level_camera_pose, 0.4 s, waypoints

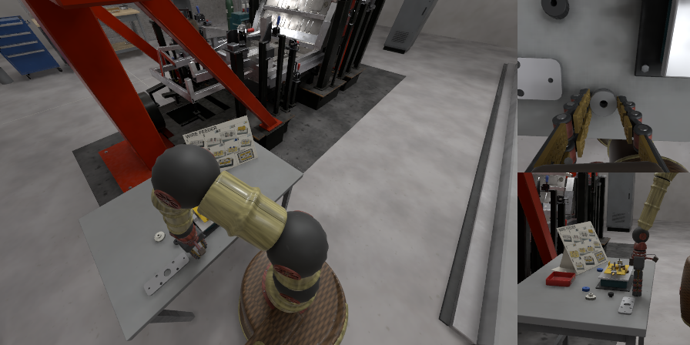R -279 895 254, -1 100 -1, 64 1 77, 37. Base. Camera 923, 0 77 64, 100 0 0
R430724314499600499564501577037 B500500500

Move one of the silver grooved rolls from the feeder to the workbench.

R430724314500600499564501577050
